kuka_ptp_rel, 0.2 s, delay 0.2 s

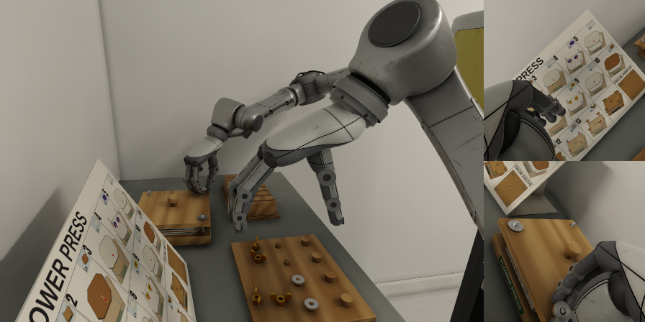R joints 46 61 -60 104 60 -45 18, 668 -255 81, 0 0 -100, 78 62 0, 16, tips 16 34 134, 25 65 135, 7 67 135, -12 46 60. L joints 35 43 -26 144 37 -116 62, 520 218 257, 0 0 -100, -100 0 0, 104, tips 9 10 133, 25 -112 135, 6 -113 135, -11 -113 131. Torso joints 737. Base. Camera 599 571 454, -5 -94 -33, -100 5 2

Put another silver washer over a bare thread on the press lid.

R: GRIP(18.0)
R: SET_index({index_x 0.1, index_y 2.1, index_z 0.2})
R: SET_middle({middle_x 0.0, middle_y 2.2, middle_z 0.1})
